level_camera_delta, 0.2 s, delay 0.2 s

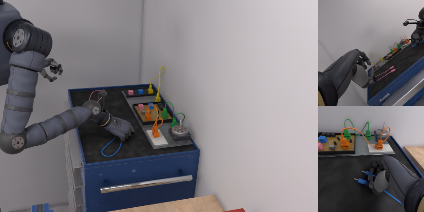R -99 843 1384, 8 87 48, 99 0 -15, 0, tips 18 35 106, 20 55 109, 7 44 69, -10 40 61, -21 40 55. L -432 718 1680, 74 67 -3, -67 74 4, 8, tips 17 -30 106, 18 -64 108, 6 -43 74, -10 -40 66, -21 -39 60. Base. Camera 841, 3 45 89, 100 -6 0

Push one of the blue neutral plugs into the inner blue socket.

R500500500t500508496i500492495m500500495r500501495l500501497 L500500500500500500501t500500500i500500500m500500500r500500500l500500500 B500500500
